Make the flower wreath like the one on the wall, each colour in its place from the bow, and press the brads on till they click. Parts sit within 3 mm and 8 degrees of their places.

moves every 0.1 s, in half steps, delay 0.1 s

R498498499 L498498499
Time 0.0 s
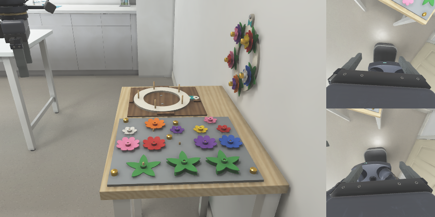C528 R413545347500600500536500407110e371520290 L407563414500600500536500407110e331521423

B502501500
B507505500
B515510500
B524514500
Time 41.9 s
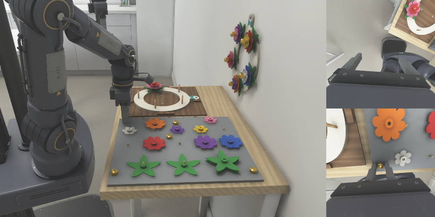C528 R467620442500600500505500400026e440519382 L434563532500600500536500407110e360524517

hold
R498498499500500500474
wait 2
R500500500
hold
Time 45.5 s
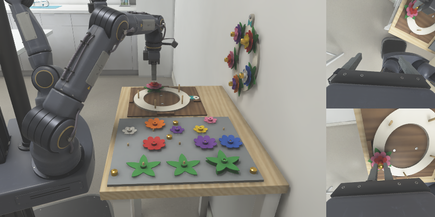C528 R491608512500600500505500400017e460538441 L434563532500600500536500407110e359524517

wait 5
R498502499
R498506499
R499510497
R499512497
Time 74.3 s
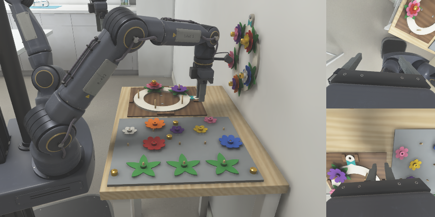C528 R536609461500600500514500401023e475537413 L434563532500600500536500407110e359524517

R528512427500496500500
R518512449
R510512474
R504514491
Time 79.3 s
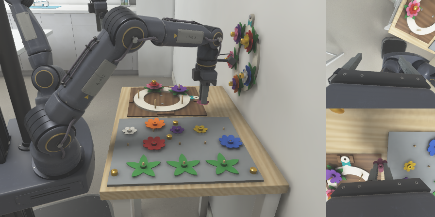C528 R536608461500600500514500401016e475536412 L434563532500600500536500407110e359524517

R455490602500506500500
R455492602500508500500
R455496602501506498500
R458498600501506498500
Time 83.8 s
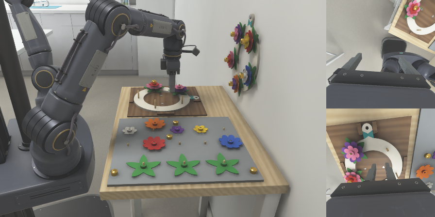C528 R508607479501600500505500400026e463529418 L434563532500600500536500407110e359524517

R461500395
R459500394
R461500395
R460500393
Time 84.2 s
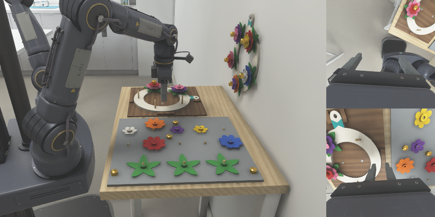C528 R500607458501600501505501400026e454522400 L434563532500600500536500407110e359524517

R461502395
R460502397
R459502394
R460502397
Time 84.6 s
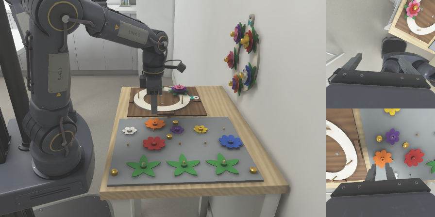C528 R492608436500600501504501400026e442520382 L434563532500600500536500407110e360524517

R459504394
R461504395
R461504395
R462506398
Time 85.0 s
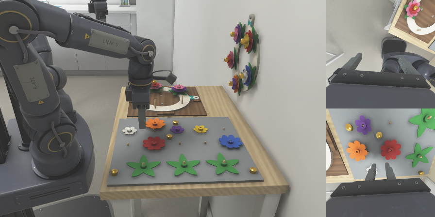C528 R483609414500600501505501400026e427522367 L434563531500600500536500407110e360524517

R462506398
R462506398
R463508401
R465508406497498501500
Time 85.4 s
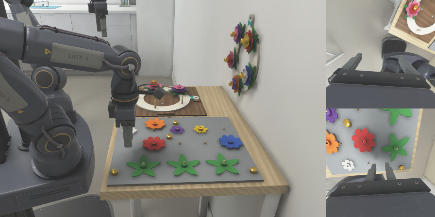C528 R475610392500600501505501400026e409528356 L434563531500600500536500407110e360524517

R470508423
R479508443
R491510470
R498514490
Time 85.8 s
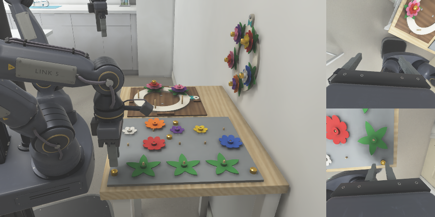C528 R469612376500600500506500400026e397533353 L434563531500600500536500407110e360524517

R501510498500500500500
hold
hold
hold
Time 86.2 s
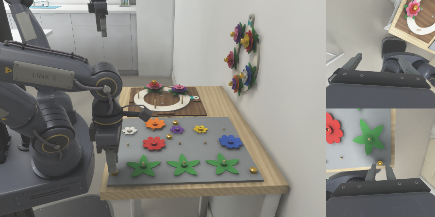C528 R468614375500600500506500400026e397533354 L434563531500600500536500407110e360524517

hold
R499500502
R501500503
R501500503
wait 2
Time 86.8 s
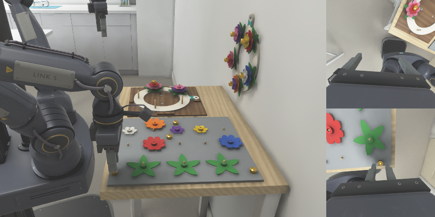C528 R469614375500600500506500400026e397533354 L434563531500600500536500407110e360524517

hold
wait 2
R498514499
R497526501
R497528501
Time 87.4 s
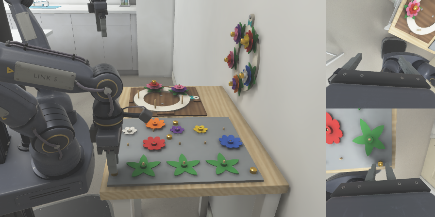C528 R468616375500600500506500400026e397533354 L434563531500600500536500407110e360524517

R500524500
R500514500
hold
hold
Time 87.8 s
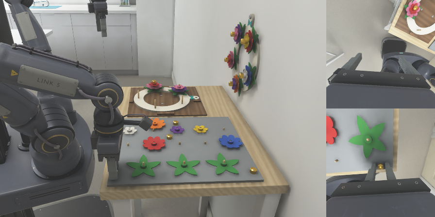C528 R468621375500600500505500400026e400531355 L434563531500600500536500407110e360524517

R500500500500500500474
hold
hold
hold
hold
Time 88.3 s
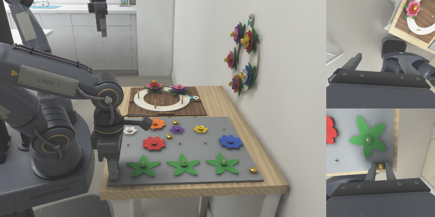C528 R468621375500600500505500400024e400531355 L434563531500600500536500407110e360524517

hold
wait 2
R498494499
R500488500
R500482500e493508490
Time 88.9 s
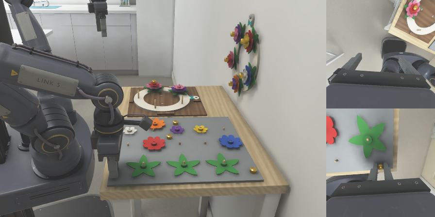C528 R468620375500600500506500400017e399531355 L434563531500600500536500407110e360524517

R501480503
R504480515
R511482533
R521482555
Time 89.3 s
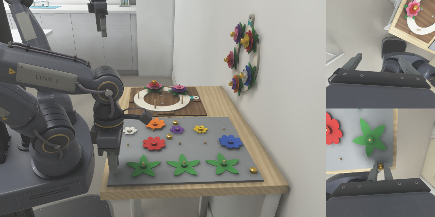C528 R469616377500600500505500400017e399532354 L434563531500600500536500407110e360524517

R530480577
R534480592
R536484597
R537486599
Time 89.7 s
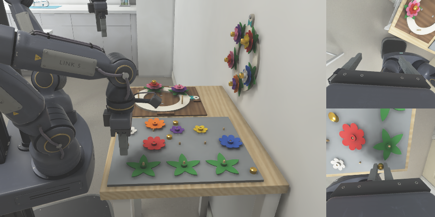C528 R475612391500600500506500400017e410527357 L434563531500600500536500407110e360524517

R537488599
R537490599
R536490601
R535490603
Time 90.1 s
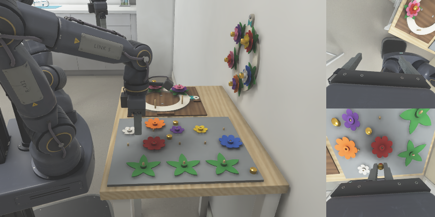C528 R483610412500600500505500400017e427522366 L434563531500600500536500407110e360524517

R537492599
R539494600
R536494601
R536494601
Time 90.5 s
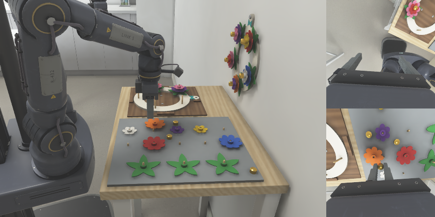C528 R491608433500600500505500400017e442520381 L434563531500600500536500407110e359524517

R535496599
R537496599
R537496599
R536496597
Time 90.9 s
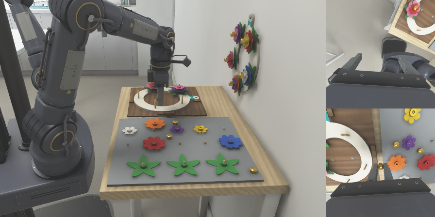C528 R499608455500600500505500400017e454522397 L434563532500600500536500407110e359524517

R536498597
R537498599
R535498599
R537500599
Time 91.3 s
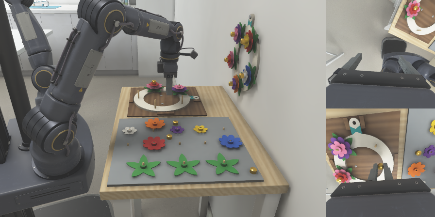C528 R507607476500600500505500400017e463528415 L434563532500600500536500407110e359524517

R536500597
R532500586
R528500576
R520500553
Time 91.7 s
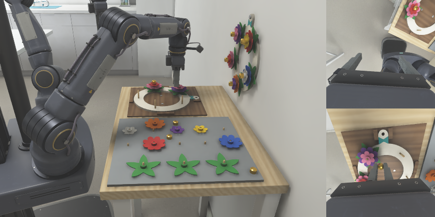C528 R515608497499600500505500400017e469540434 L434563532500600500536500407110e359524517

R513500534
R506498516
hold
hold
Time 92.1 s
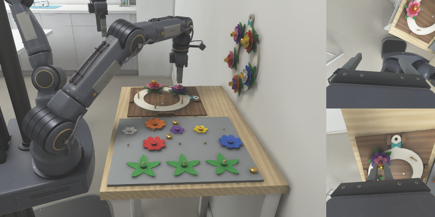C528 R518608505500600500505500400017e472548442 L434563532500600500536500407110e359524517

hold
hold
hold
R500498496
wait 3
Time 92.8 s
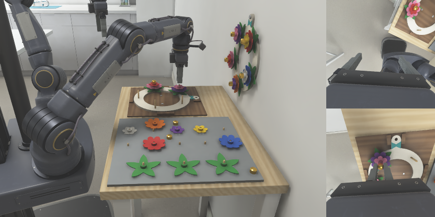C528 R518608505500600500505500400017e472548442 L434563532500600500536500407110e359524517

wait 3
R499502497
R498506499
R498508499
R499510497
R499516497
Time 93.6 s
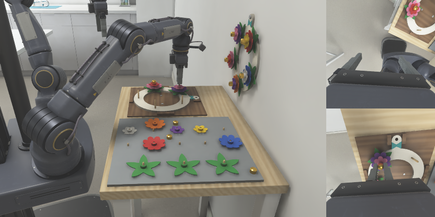C528 R518609505500600500505500400017e472548442 L434563532500600500536500407110e359524517

R497520497
R499518497
R499516497
hold
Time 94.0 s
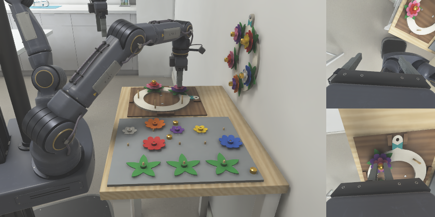C528 R518612505500600500505500400017e472548442 L434563532500600500536500407110e359524517

hold
R497508497
R497500497
R497494497
R497490497
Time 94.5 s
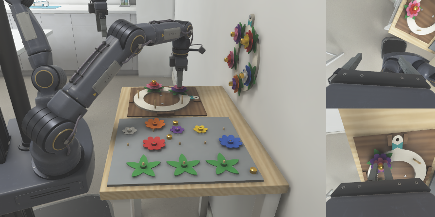C528 R518612505500600500505500400017e472548442 L434563532500600500536500407110e360524517

hold
R499492497
hold
hold
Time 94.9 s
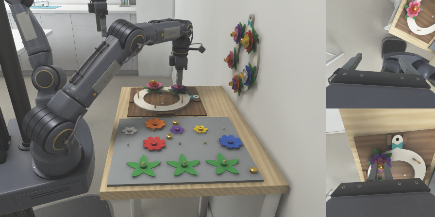C528 R518611505500600500505500400017e472548441 L434563532500600500536500407110e359524517

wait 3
R499502497
R499506497500500500510
R499504497500500500509
hold
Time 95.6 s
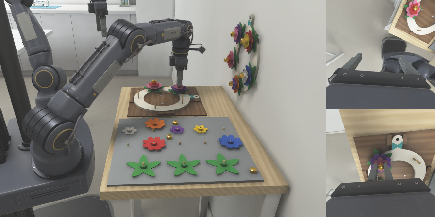C528 R518611505500600500505500400017e472548442 L434563532500600500536500407110e359524517

hold
hold
hold
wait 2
R499484497
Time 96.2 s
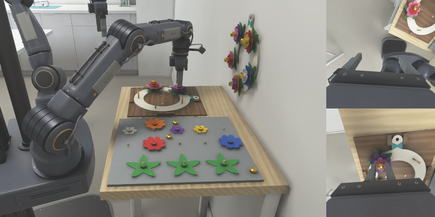C528 R518611505500600500505500400026e472548442 L434563532500600500536500407110e359524517

R498472495500500500497
R497472477
R498482451
R499488423
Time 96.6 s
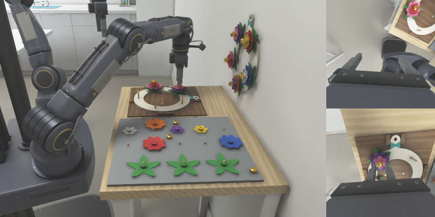C528 R518608503500600500506500400026e471546440 L434563532500600500536500407110e359524517

R497492403
R498494392
R498494392
R498496392
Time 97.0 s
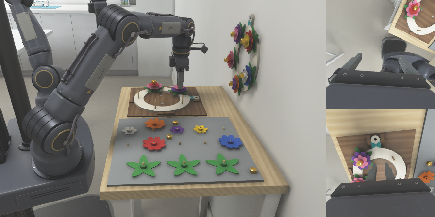C528 R517606485500600500506500400023e469535425 L434563532500600500536500407110e359524517

R497498389
R496500391
R496502391
R497502394
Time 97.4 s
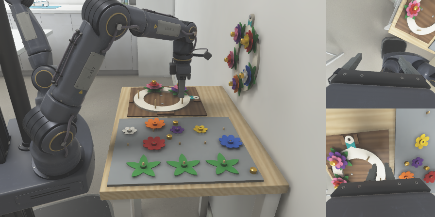C528 R517606462500600500505500400023e464528408 L434563532500600500536500407110e359524517

R498502392
R496504391
R497504394
R498504392
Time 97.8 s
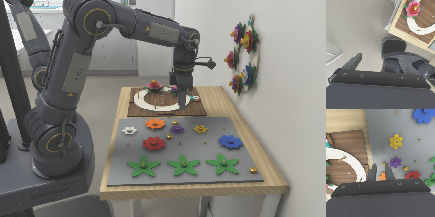C528 R516607440500600500506500400023e458524394 L434563531500600500536500407110e359524517

R497506394
R496506395
R496506395
R497508394
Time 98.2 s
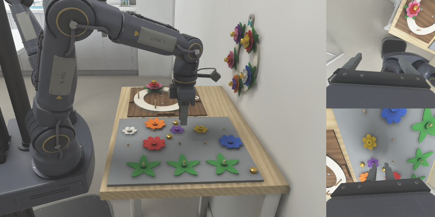C528 R516608418500600500505500400023e451522383 L434563531500600500536500407110e360524517

R498510392
R496510395
R496512406
R495510421
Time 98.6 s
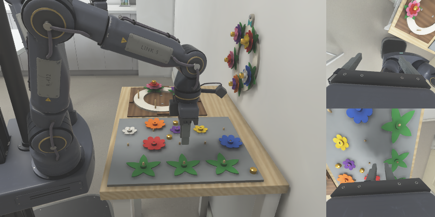C528 R515610396500600501506501400023e445522377 L434563531500600500536500407110e360524517

R496508444
R499512469
R499516488
R498510499
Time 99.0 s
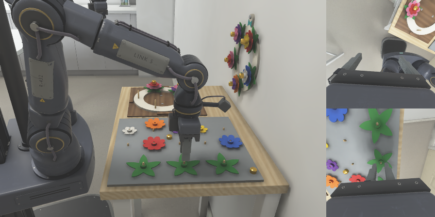C528 R515613383500600500505500400023e444522375 L434563531500600500536500407110e360524517

hold
hold
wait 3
R499498502
hold
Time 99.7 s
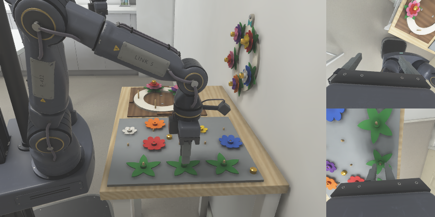C528 R515614383500600500505500400023e444522375 L434563531500600500536500407110e360524517

hold
hold
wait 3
R496512500
R495524498
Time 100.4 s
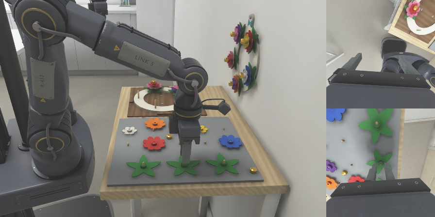C528 R515614383500600500505500400023e444522375 L434563531500600500536500407110e360524517

R496528498
R498524499
R498514499
hold
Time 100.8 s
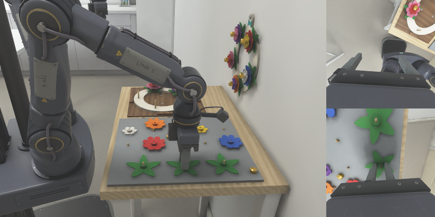C528 R514620383500600500506500400023e446523376 L434563531500600500536500407110e360524517

hold
R498498499500500500493
hold
hold
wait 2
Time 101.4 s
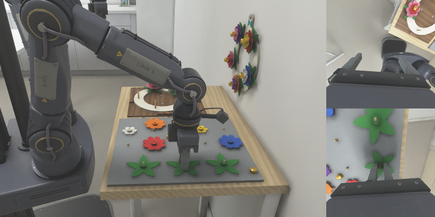C528 R514620383500600500505500400017e447523376 L434563531500600500536500407110e360524517

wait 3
R498488499
R498474499
R498460499
R498454505
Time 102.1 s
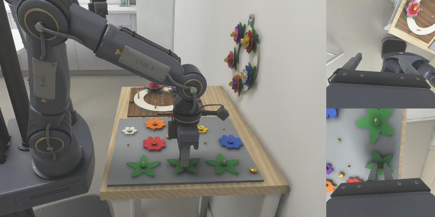C528 R514617383500600500505500400016e445522376 L434563531500600500536500407110e360524517

R488462527
R478474554
R470482578
R462484595
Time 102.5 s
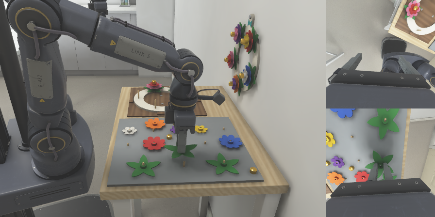C528 R511610391500600500505500400016e441521375 L434563531500600500536500407110e360524517

R460488600
R459490602
R459492602
R459492602
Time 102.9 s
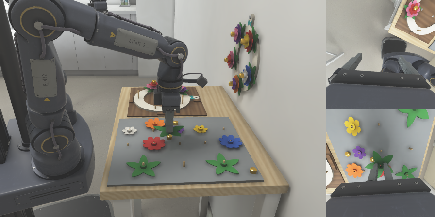C528 R504608412500600500505500400016e440521376 L434563531500600500536500407110e360524517

R459494602
R458496604
R458498604
R459498602
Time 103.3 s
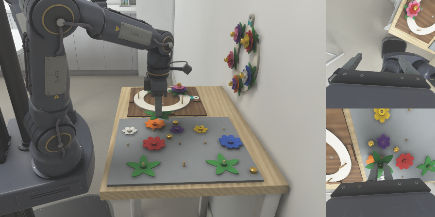C528 R495607434500600500505500400016e444521381 L434563531500600500536500407110e360524517

R459498602
R459498602
R459498602
R461500599
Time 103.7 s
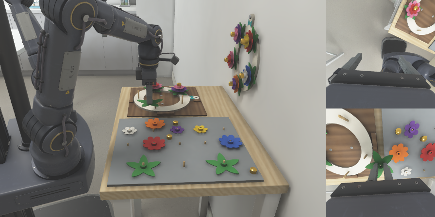C528 R487607456500600499505499400016e450521391 L434563532500600500536500407110e360524517

R459500602
R460502600
R462502590
R468502578
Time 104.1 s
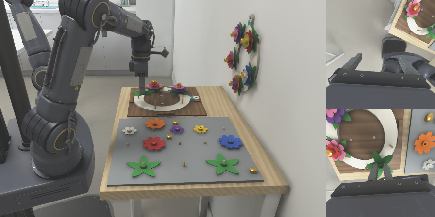C528 R479607478500600500505500400016e454522406 L434563532500600500536500407110e360524517

R478500554
R485500535
R491500516
hold
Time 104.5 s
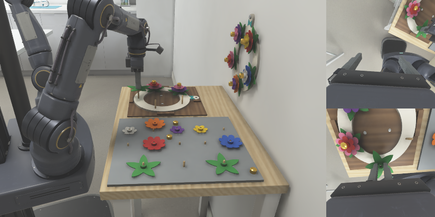C528 R475607488500600500505500400016e455525416 L434563532500600500536500407110e360524517

hold
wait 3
R500498496
hold
hold
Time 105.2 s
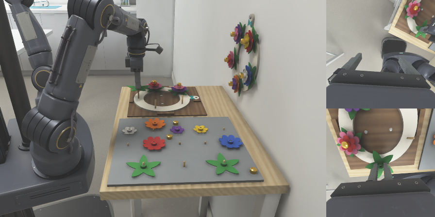C528 R475607489500600500505500400016e455525417 L434563532500600500536500407110e360524517

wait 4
R497502497
R496508498
R496514498
R497520497
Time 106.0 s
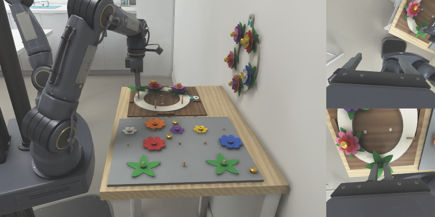C528 R475608488500600500505500400016e455525417 L434563532500600500536500407110e360524517

R499528497
R499536497
R499536497
R499528497
